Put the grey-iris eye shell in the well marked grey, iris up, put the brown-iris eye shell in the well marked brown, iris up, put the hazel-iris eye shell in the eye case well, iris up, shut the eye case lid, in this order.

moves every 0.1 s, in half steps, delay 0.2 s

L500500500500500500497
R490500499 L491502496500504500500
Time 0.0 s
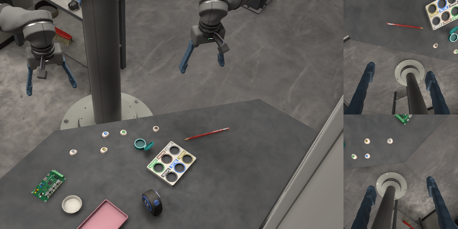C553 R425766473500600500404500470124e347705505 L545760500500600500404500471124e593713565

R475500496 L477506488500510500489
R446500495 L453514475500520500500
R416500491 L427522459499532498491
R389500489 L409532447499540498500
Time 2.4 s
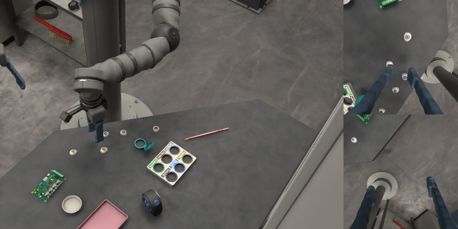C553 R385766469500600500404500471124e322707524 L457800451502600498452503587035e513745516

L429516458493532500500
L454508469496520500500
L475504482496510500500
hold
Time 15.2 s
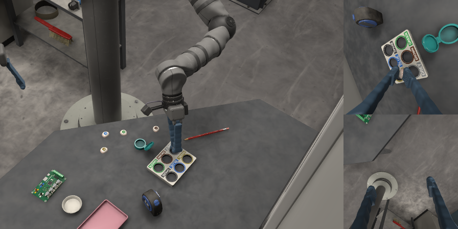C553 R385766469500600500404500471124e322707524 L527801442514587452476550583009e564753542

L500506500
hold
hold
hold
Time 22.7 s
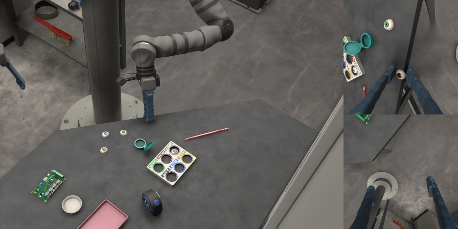C553 R385766469500600500404500471124e322707524 L503813483512589456477546586028e565765556

L500500500500500500494
hold
hold
hold
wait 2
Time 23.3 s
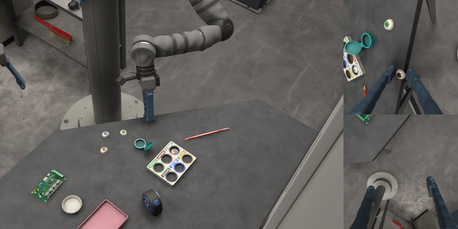C553 R385766469500600500404500471124e322707524 L503813483512589455477547586028e566765557

L500496500
L500490500505500501500
L500484500
L501484497508500502500
L499488498
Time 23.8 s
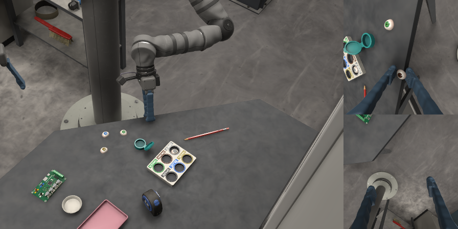C553 R385766469500600500404500471124e322707524 L503813483512589455477546586022e566765556

L501492497
hold
hold
hold
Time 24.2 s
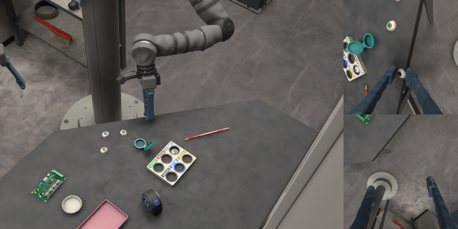C553 R385766469500600500404500471124e322707524 L503810483511590458477543587022e566764555

L500500500500500500487
hold
hold
hold
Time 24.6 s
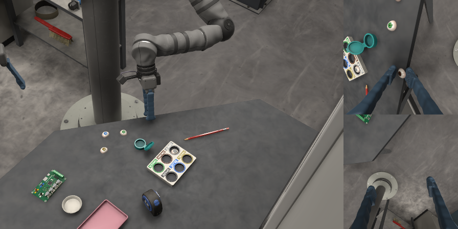C553 R385766469500600500404500471124e322707524 L503810483511590459477543587022e566764554

hold
L499504503503500501497
hold
hold
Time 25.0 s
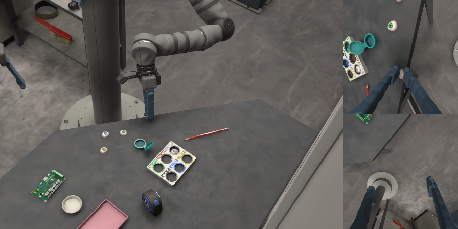C553 R385766469500600500404500471124e322707524 L503810482511590458477543587009e566763554

L500500500
L500496496
L503490489497500499500
L504482479495500499500
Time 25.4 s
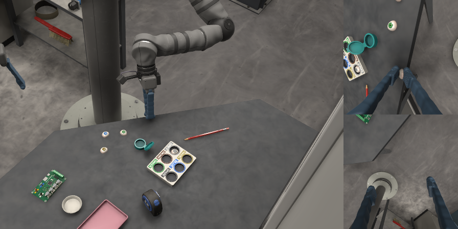C553 R385766469500600500404500471124e322707524 L503810482511591459477542588009e566763554

L506478475492500498500
L507476473492500498500
L506480478
L504486484
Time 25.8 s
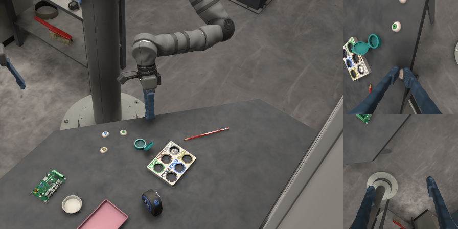C553 R385766469500600500404500471124e322707524 L504808480511590457477544587009e565763553

L502494492497500499500
L501498497
hold
hold
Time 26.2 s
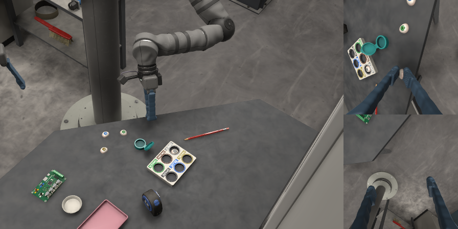C553 R385766469500600500404500471124e322707524 L505805477512589455477546586009e565762552

L502488496
L503472489
L510448473
L514436457503500501500e495472468
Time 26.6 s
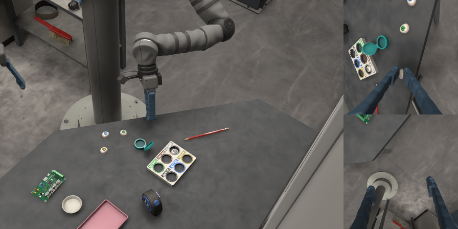C553 R385766469500600500404500471124e322707524 L505804477512588454477547585009e566762552

L520442444
L521458437
L523472436
L524478435501498502500
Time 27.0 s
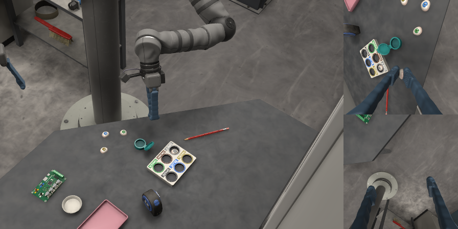C553 R385766469500600500404500471124e322707524 L507795470512589455477546586009e565758548

L525486432
L525492432
L524496430
L526500429500500500500
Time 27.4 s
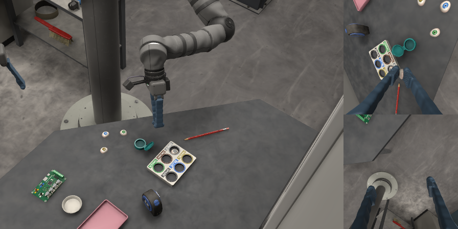C553 R385766469500600500404500471124e322707524 L511792459512589456476545586009e563755543

L529514416500498500500
L534528404
L533550411500498500500
L526562426
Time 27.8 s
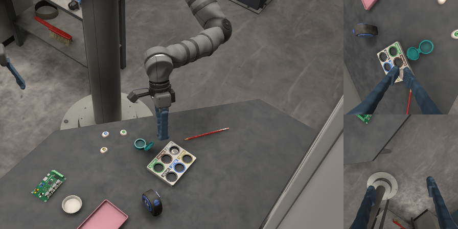C553 R385766469500600500404500471124e322707524 L516793447512590457476544586009e560753539

L518562452500500500500
L511552471
L505532485
hold
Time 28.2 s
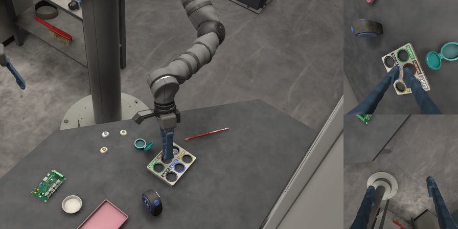C553 R385766469500600500404500471124e322707524 L520802435512590458475543587009e554753534

hold
L500502500
hold
hold
L500504500
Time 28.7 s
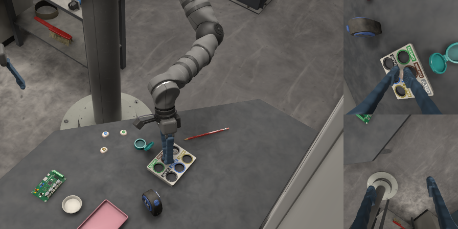C553 R385766469500600500404500471124e322707524 L520805434512590458475544586009e552754534

L498510501
L498512501
L498510501
L500506500
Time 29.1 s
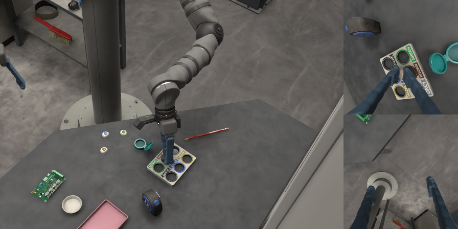C553 R385766469500600500404500471124e322707524 L520806434512590458475544586009e552755534

L500504500500498500506
hold
hold
hold
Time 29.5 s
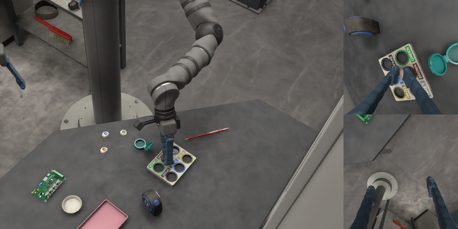C553 R385766469500600500404500471124e322707524 L520807434512590458475544586009e552755534

hold
hold
hold
L500498504489500497500
